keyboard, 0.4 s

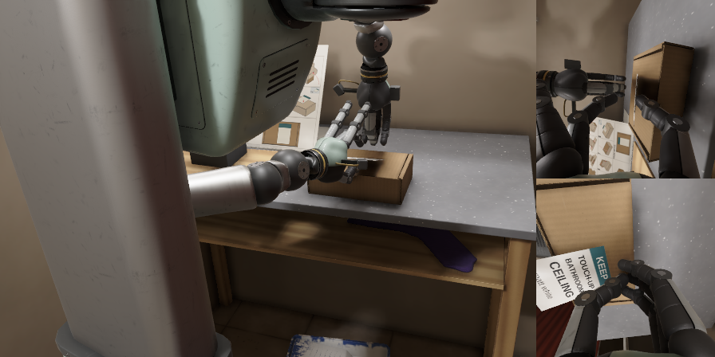R 206 488 1135, 1 100 5, 40 -5 92, 0, tips 0 -4 143, 23 -1 144, 0 9 147, -23 -1 144. L 150 469 1019, 65 24 72, -10 97 -22, 25, tips 0 23 146, 23 -103 129, 0 -19 147, -23 -102 130. Base. Camera 594, -4 45 89, 100 9 0

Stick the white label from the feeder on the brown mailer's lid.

R> a1 r5 s1 thumb 0 -4 1 index 0 3 1 middle 0 2 1 ring 0 2 1 L> d10 r6 w23 i8 l3 thumb 0 1 -1
